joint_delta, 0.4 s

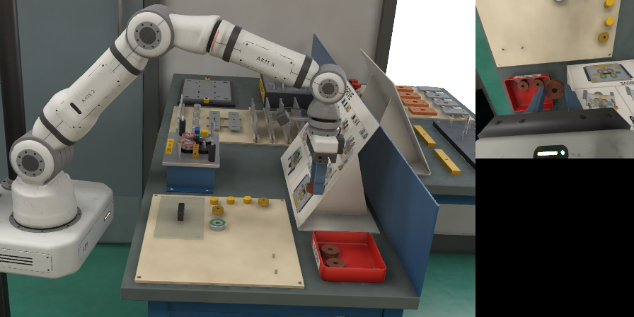R joints 2 35 72 0 73 -11, 687 -21 131, 0 0 -100, -16 99 0, 38. Torso joints 411. Base. Camera 641 -1261 685, -10 92 -38, 99 13 6

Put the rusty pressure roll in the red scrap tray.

R552649272499576448490 B500500500
